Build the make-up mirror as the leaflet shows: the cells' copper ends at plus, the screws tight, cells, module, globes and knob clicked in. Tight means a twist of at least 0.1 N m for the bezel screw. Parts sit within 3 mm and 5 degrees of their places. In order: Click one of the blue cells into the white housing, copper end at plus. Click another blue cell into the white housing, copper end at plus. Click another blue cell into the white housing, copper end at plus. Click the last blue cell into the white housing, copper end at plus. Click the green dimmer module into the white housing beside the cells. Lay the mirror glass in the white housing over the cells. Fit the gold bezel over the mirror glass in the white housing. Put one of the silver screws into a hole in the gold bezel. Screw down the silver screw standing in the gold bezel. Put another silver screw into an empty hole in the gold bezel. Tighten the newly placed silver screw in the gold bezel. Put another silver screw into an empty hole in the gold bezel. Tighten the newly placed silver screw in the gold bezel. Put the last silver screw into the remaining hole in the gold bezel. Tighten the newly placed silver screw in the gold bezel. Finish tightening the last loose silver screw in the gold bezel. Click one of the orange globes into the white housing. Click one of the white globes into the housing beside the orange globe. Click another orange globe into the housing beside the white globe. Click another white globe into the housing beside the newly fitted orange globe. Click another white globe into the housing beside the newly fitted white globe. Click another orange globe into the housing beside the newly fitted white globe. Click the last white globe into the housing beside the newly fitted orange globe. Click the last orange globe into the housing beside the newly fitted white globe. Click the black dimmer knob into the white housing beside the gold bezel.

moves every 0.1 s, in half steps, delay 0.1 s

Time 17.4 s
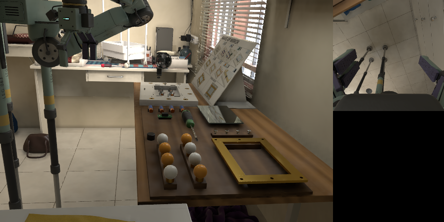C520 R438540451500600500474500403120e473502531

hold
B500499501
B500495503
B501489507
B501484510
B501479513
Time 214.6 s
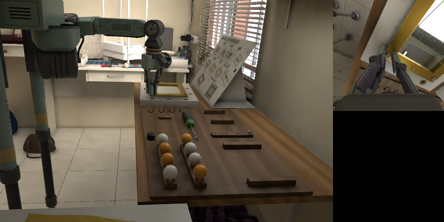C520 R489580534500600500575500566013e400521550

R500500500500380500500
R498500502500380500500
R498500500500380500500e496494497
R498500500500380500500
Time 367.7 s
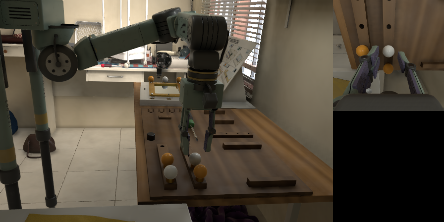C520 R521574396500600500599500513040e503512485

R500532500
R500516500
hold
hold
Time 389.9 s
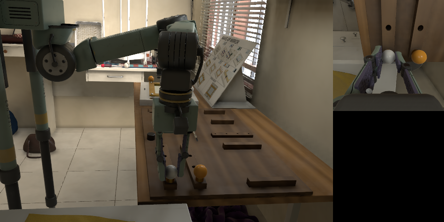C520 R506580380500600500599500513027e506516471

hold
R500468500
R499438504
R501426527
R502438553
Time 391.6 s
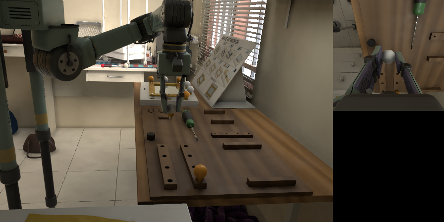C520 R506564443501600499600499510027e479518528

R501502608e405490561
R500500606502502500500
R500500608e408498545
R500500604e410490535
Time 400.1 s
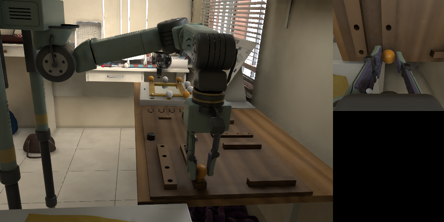C520 R522580382500600500599500512028e507518471

hold
hold
hold
hold
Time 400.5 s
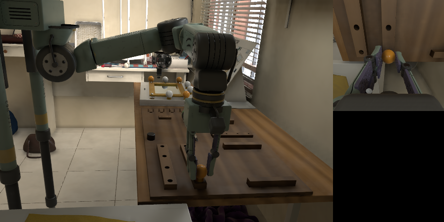C520 R522580382500600500599500512027e507518471

hold
R500468500
R499438504
R493426527
R488438553
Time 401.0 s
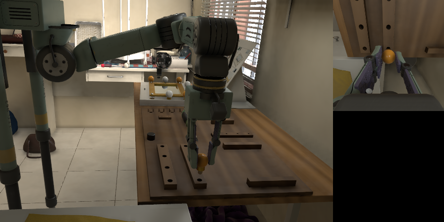C520 R522571383500600500599500512027e506515471

R483464578500502500500
R477490595
R476500603
R476502605
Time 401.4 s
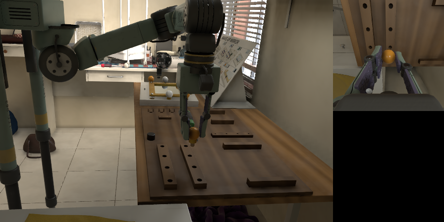C520 R518564401501600500599499511027e501511487

R476502603
R476502605502502502500
R476500605
R476500605e441520595
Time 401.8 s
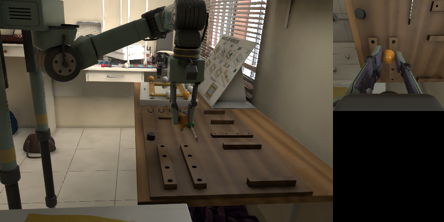C520 R513564424501600500599499511027e492512509

R476502605e436524589
R475502607e428526586
R476502605502502502500
R478502604
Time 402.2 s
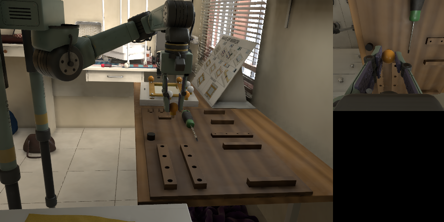C520 R507564446501600499599499510027e478516528

R478502606502502500500e401506568
R476500603e393490557
R476500605e394504551
R476500603e392504542
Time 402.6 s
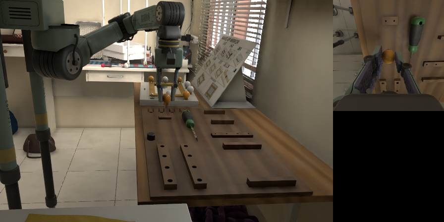C520 R502565469501600500600499509027e457519543

R478500606e388496531
R476500603502502500500e396502523
R476500603e393492514
R478500604e401494507
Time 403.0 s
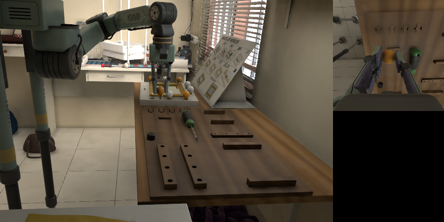C520 R497565492501600500600499508027e433520551

R476500603e412506503
R476502601500502500500e413496495
R476504605e425492490
R477508595
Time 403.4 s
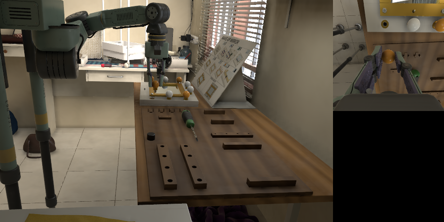C520 R492565514501600499600499507027e412519551

R486528564502500500500
R494544529
R501532506
hold
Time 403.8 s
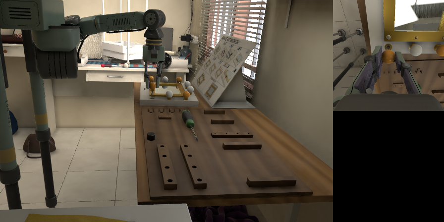C520 R489571526500600500600500507027e403523551

hold
hold
R500510500
R500520500
R500522502
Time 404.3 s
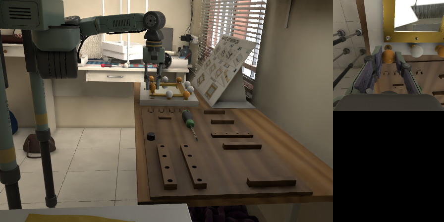C520 R489572526500600500600500507027e403524551

R502516500
R500512500
R500512500
R500516500
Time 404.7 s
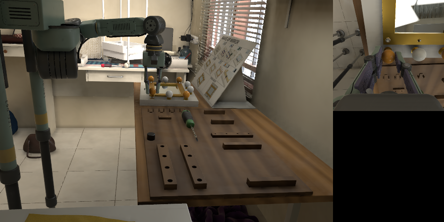C520 R489576526500600500600500507027e403526552

R500518500
R500520500
R502526500
hold
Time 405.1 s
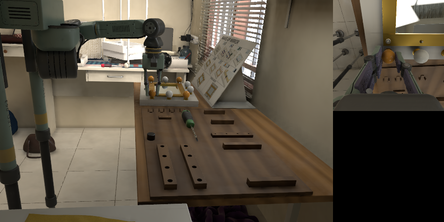C520 R489578526501600500600499507027e403527552

hold
R502514500
R502506500500500500513
R500504500
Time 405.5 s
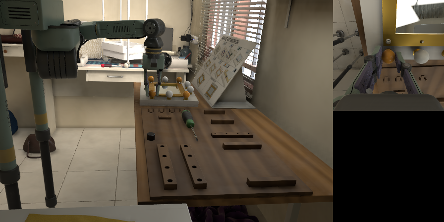C520 R489578526500600500600500507027e403527552

hold
R500500500
hold
hold
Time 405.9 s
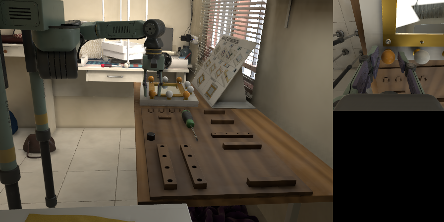C520 R489579526500600500600499507040e403528552

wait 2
R500468500
R501440494500500500494
R501442464
R503460429
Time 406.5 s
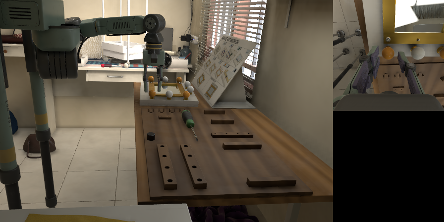C520 R489572526501600500600499507039e403524551

R503478409500498502500
R503492399
R504500395498498500500
R504502393498498500500
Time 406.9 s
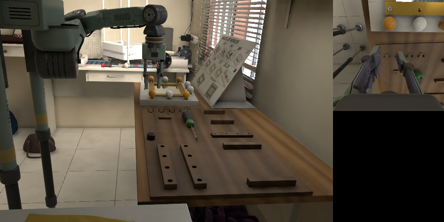C520 R490567508500600501600500508034e411517551

R504502395e569462489
R504500397498498500500
R504500395e589482485
R504502397498498500500e603500481
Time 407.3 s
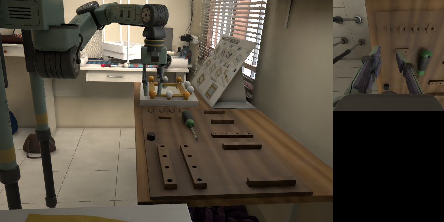C520 R491567485500600501600500510034e427509548

R504502397e613508475
R504500395498498500500e614506467
R504500393e611492452
R504502397e613502444
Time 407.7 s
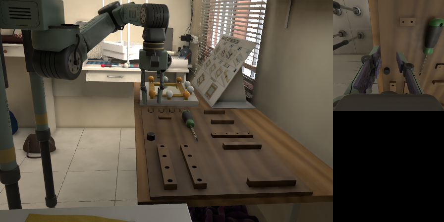C520 R491567462500600501599500511034e451509543

R503512403498498500500e603506441
R503526413e593516441
R502542447e566538464
R501548482e532544492
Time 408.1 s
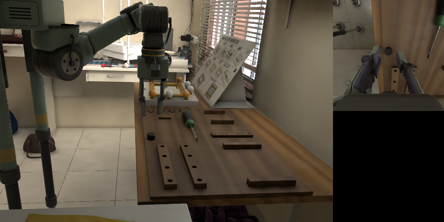C520 R492569442500600501599500512034e473509530

R500532498
hold
hold
hold
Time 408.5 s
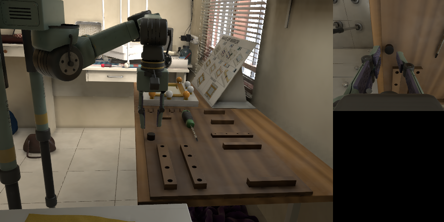C520 R492576439500600500599500512034e478515528

hold
hold
R502520500
R504540501
R502540500
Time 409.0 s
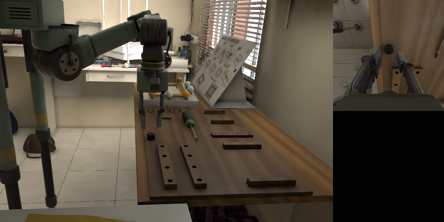C520 R492578439500600500599500512034e478516529

R500528500
R500514500
hold
R500500500
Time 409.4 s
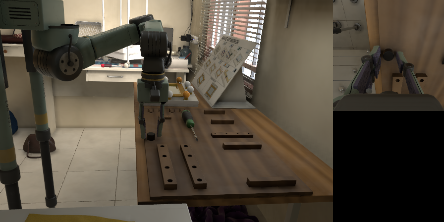C520 R493584439500600500599500512034e479519529

R500500500500500500466
hold
hold
hold
hold
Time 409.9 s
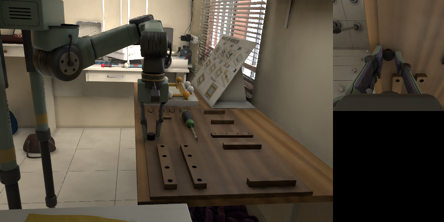C520 R493584439500600500599500512023e479519529

hold
hold
hold
hold
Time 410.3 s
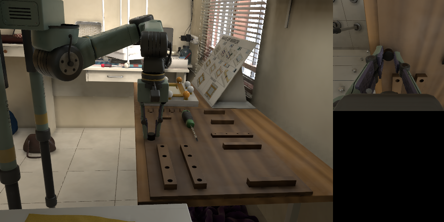C520 R493584439500600500599500512022e479519529

hold
R500468500
R500436502
R497420516
R496420532
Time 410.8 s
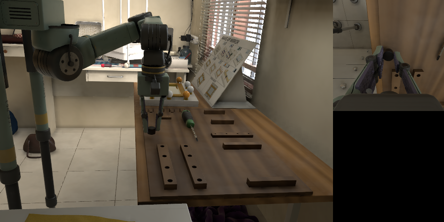C520 R493577439501600500599499512022e477516529

R492450562
R491482590
R488498604
R488500606502502500500
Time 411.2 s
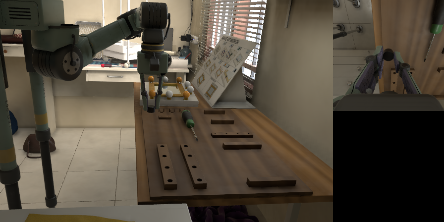C520 R491566452501600499599499512022e464516538

R488502606e387514547
R488502606e378504540
R488500606502502502500e377492527
R488500606e382498518
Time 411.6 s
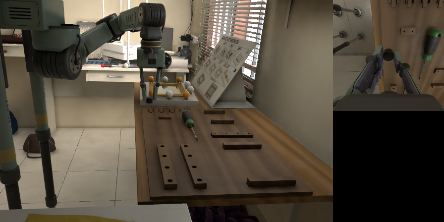C520 R489566474501600499599499511022e440521550

R488500606e385490506
R488500606e398500501
R488500604502502500500e407498496
R488500602e416492490
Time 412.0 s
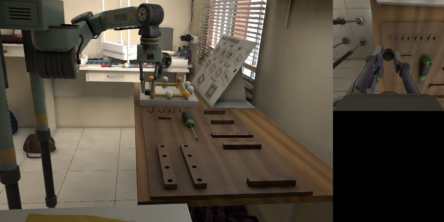C520 R486566497500600499599500510022e415521552

R488500606e429502490
R488500604e439498488
R490500602502502498500e448486484
R490500604e458492486
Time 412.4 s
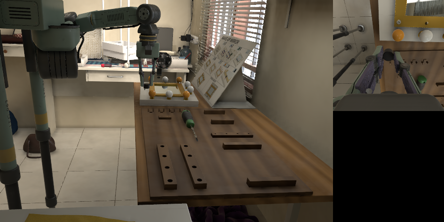C520 R483566520500600499600500509022e400520550

R488500606502502500500
R488500602
R490502604e483498495
R489504598e487482491
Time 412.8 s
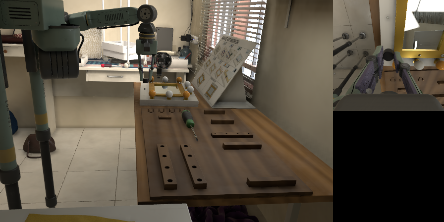C520 R481566542500600499600500508022e392521548

R493520570502502500500e491490494
R497534534
R501526515
hold
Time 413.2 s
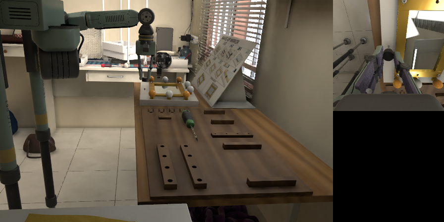C520 R479570558500600499600500507022e390520547

R500500498
hold
R500504500
R500522498
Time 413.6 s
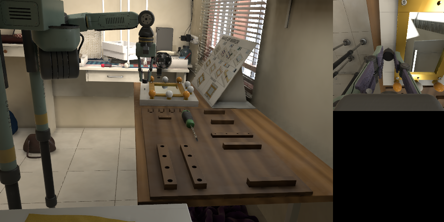C520 R479571558500600500600500507022e390521547

R500540498
R500540500
R500528500
R500522500
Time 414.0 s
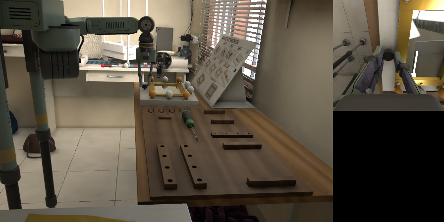C520 R479578558500600500600500507022e390524548

R500518500
R500518500
R500518500500500500500
hold
hold
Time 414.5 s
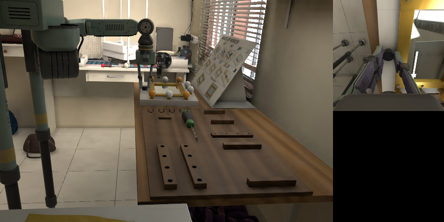C520 R479579558501600500600499507022e390525548

R500510500
R500502500500500500512
R500500500
hold
hold
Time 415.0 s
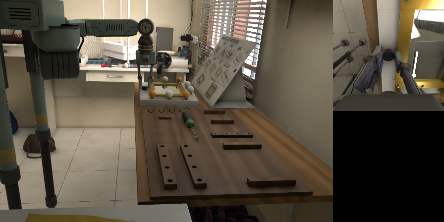C520 R479580558500600500600500507028e389525548

hold
hold
R500466498
R494434499500500500540
